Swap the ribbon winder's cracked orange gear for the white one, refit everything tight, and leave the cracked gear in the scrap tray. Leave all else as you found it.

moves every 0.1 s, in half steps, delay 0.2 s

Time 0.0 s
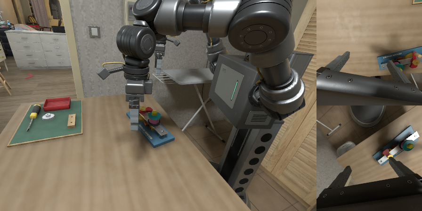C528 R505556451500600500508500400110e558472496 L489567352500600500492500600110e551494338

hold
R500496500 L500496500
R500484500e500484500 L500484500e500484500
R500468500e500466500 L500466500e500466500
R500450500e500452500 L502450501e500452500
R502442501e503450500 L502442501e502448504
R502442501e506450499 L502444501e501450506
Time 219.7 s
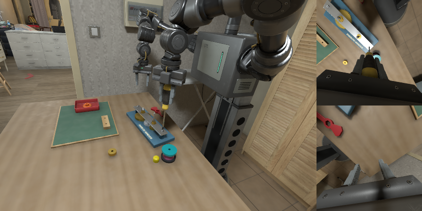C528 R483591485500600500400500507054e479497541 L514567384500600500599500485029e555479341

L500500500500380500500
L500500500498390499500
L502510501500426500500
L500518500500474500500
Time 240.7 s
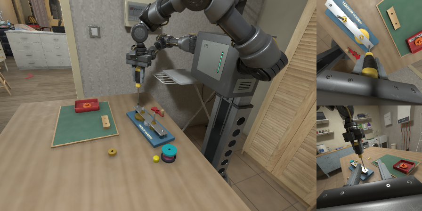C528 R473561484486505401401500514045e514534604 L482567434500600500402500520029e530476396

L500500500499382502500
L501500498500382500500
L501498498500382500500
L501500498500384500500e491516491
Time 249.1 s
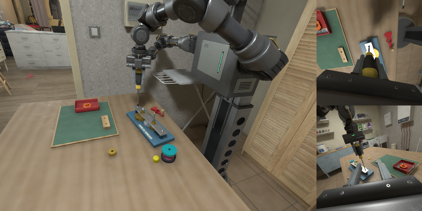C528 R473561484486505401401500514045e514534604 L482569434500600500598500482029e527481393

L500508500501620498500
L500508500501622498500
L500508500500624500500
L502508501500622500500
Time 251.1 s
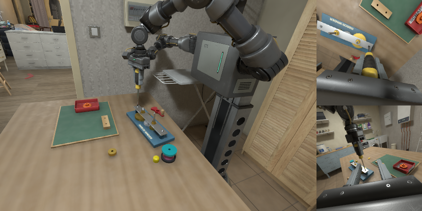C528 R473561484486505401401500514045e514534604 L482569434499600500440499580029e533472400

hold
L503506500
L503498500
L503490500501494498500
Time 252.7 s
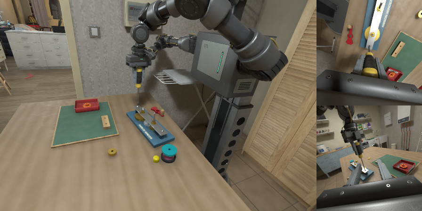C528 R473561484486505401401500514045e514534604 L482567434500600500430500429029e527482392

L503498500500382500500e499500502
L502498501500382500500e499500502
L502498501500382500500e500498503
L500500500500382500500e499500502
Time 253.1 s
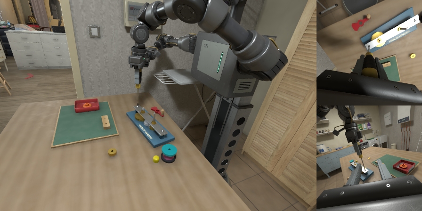C528 R473561484486505401401500514045e514534604 L482567434500600500502500400029e526483391

L501500498500384500500e502498501
L500500500500382500500e498504499
L502500501500382500500e500500500
L502500501500382500500e500502500
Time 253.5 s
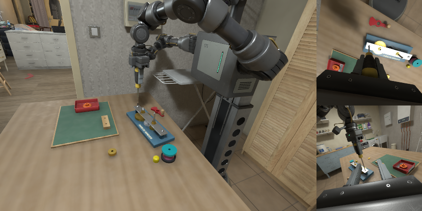C528 R473562484486505401401500514045e514534604 L482567434500600500573500431029e526483391

L500500500500382500500e502498501
L500498500500380500500e502498501
L500498500500382500500e500498500
L502500501500388500500
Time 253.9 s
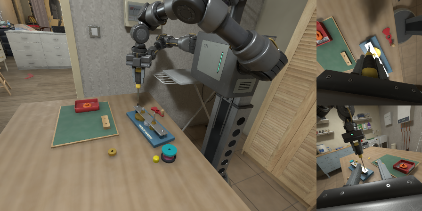C528 R473562484486505401401500514045e514534604 L482567434500600500600500504029e526483392

L502510501500426500500
L501518498500474500500
L501516498501538498500
L501508498501586498500
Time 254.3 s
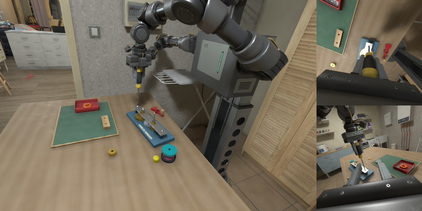C528 R473561484486505401401500514045e514534604 L482568434500600500579500562029e525485391

L500508500500614500500
L500508500500620500500
L500508500500622500500
L500508500500622500500
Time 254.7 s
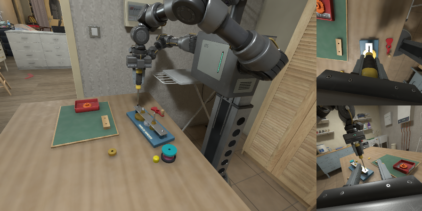C528 R473561484486505401401500514045e514534604 L482569434499600500599501512029e526482392

L500508500500622500500e513476516
L500508500501620498500e513476519
L500508500501622498500
L500508500500620500500
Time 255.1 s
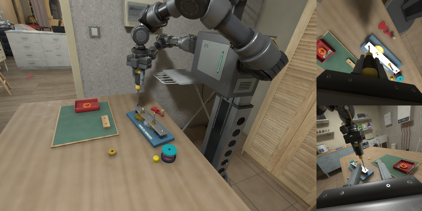C528 R473561484486505401401500514045e514534604 L482569434499600500578500437029e529478395

L500508500500622500500
L500508500500622500500e506490512
L500508500500622500500e501498506
L500508500500620500500e498502503
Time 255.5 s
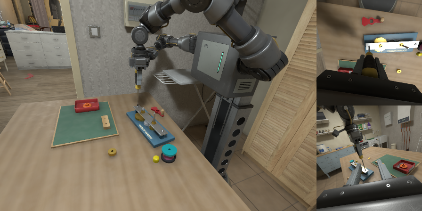C528 R473561484486505401401500514045e514534604 L482569434500600500509500400028e531474398

L500508500501620498500e497504500
L500508500501622498500e497506498
L500508500501622498500e497504500
L500508500501622498500e497504498
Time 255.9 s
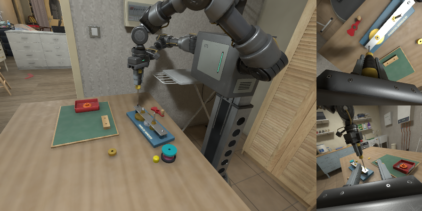C528 R473561484486505401401500514045e514534604 L482569434500600500436499423028e531474399

L502508501501622498500e495506497
L502508501501622498500e498504499
L502508501501620498500e498502499
L502508501501620498500e497504498
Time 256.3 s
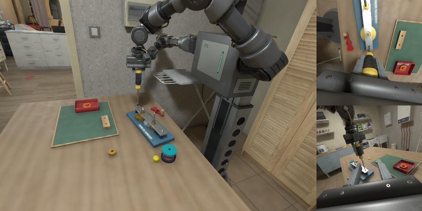C528 R473561484486505401401500514045e514534604 L482569434500600499400499494028e531474399

L502508501501620498500
L502508501501614498500
L503508500501578498500
hold
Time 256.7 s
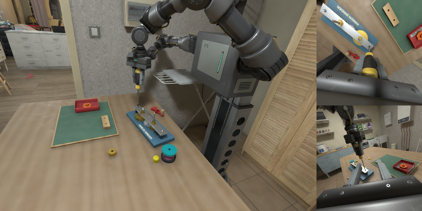C528 R473561484486505401401500514045e514534604 L482569434499600500425500566028e532472400

L502508501501510498500
hold
hold
L502498501
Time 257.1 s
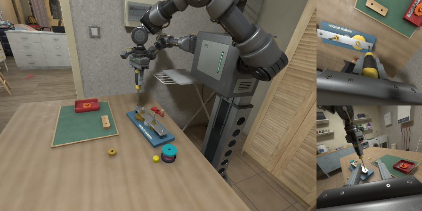C528 R473561484486505401401500514045e514534604 L482569434499600500443500582028e533471401

L502490501501494498500
L500488500501456498500
L501490498501414498500
L501498498500390500500
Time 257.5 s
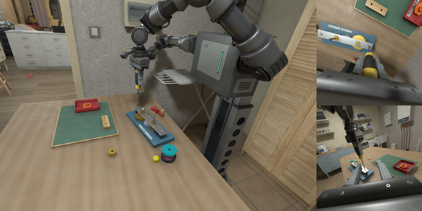C528 R472562484486505401401500514045e514534604 L482568434500600500440500580028e533471400

L500500497500384500500
L498500499500382500500
L500500500500380500500
L500500500500382500500
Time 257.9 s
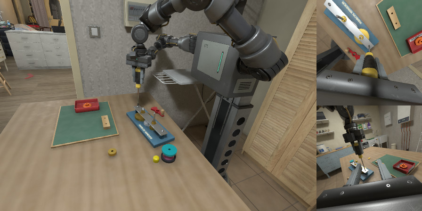C528 R473561484486505401401500514045e514534604 L482567434500600500402500520028e530476396

L503500500498382499500
L501500498500382500500
L501500498500382500500
L501500498500382500500
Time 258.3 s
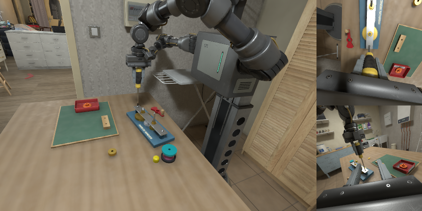C528 R473561484486505401401500514045e514534604 L482567434500600500417500444028e527481393

L500498500498382499500e496510499
L500498500498382499500e500500503
L502500501500382500500e502494504
L503500502500382500500e503496500
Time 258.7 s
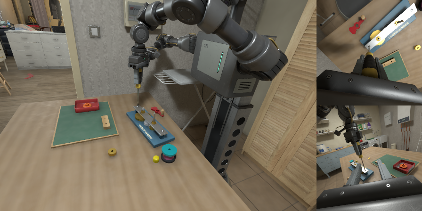C528 R473561484486505401401500514045e514534604 L482567434500600500482500402028e526483392

L501500498500384500500e500498500
L501498498500382500500e500500500
L500498500500382500500e498502499
L502500501500380500500e500498503
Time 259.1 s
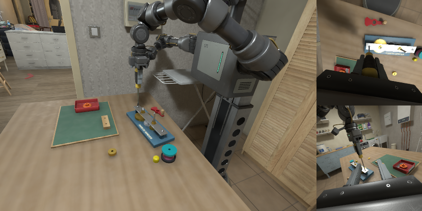C528 R473561484486505401401500514045e514534604 L482567434500600500558500418028e526483391

L502500501500382500500e500498503
L502500501500382500500e500498503
L500498500500380500500e497504500
L500498500500382500500e499502502
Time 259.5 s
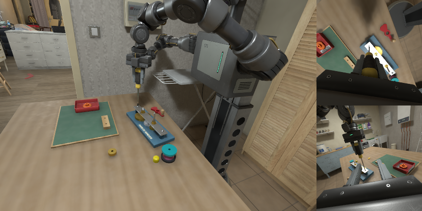C528 R473562484486505401401500514045e514534604 L482568434500600500599500484028e526483391

L500502500500388500500
L500510500500426500500
L501518498500474500500
L501514498500538500500
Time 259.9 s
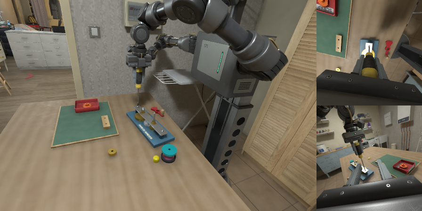C528 R473561484486505401401500514045e514534604 L482568434500600500582500557028e525485391

L503508500501586498500
L501508498500612497500
L500508500500620497500
L501508498498620499500
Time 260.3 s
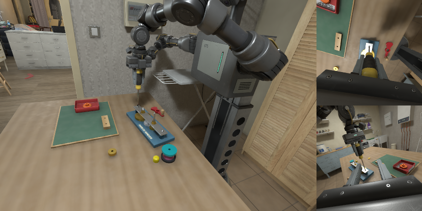C528 R473561484486505401401500514045e514534604 L482569434499600500595501531028e526484391

L503508500500622500500e511476515
L501508498500622500500e513474516
L501508498501622498500e512476518
L500508500498622499500
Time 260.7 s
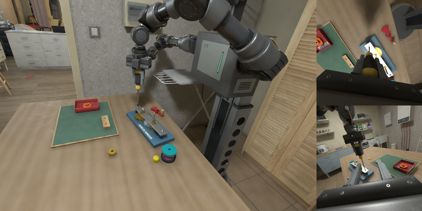C528 R473561484486505401401500514045e514534604 L482569434499600500589501454028e528479394

L500508500498620499500
L500508500498620499500
L501508498501620498500e506492509
L501508498501620498500e500500503
